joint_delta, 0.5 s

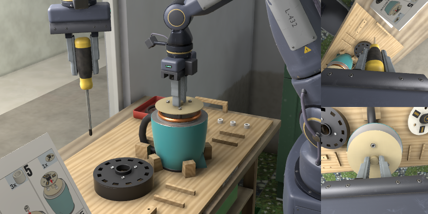R joints -50 50 -36 85 10 59 18, 487 -9 197, 0 0 -100, -2 -100 0, 21. L joints -23 31 -46 61 3 90 107, 518 336 379, -1 0 -100, 82 57 -1, 29. Torso joints 579. Base. Camera -36 1041 652, 45 -81 -38, -88 -48 -2

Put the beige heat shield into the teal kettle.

R506509505506503483498493 L500500500500500500500471 B500500500
